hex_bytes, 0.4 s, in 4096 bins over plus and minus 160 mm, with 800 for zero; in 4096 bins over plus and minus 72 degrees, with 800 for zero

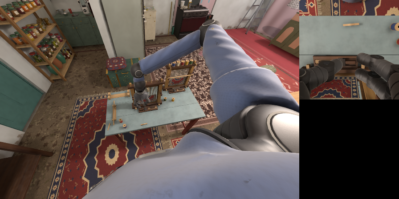R -67 736 481, 0 100 2, -99 0 -13, 23, tips 0 -24 177, 15 22 178, -15 22 178. Base. Head -23 53. Camera 995, 0 81 59, 100 0 0

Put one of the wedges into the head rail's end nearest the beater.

A2288ECB87EF7E8C6DD7E800800800800800800800800800800800800800800
